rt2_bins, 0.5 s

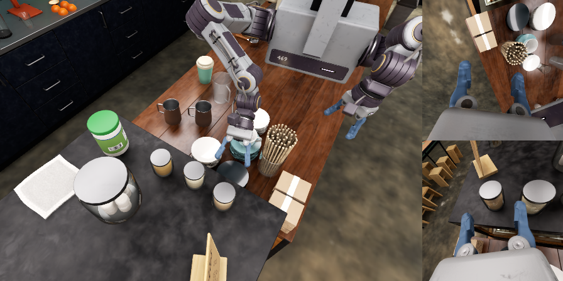R 509 -114 1347, 88 9 -47, 10 -99 0, 72. L 340 125 1443, 10 -16 -98, -67 -74 5, 72. Base. Camera 863 -47 1932, -54 -21 -81, -39 92 3

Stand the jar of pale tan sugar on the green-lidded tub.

0 160 134 91 128 128 128 0 128 128 128 128 128 128 0 128 128 128
